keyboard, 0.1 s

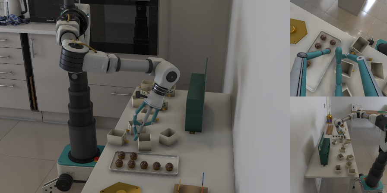R -31 795 1321, -42 90 -13, 12 19 97, 46, tips 0 -42 199, 3 2 197, 37 -21 137. Base. Camera 879, 0 42 91, 100 0 0

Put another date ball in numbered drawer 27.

> a1 f10 s4 e1 x1
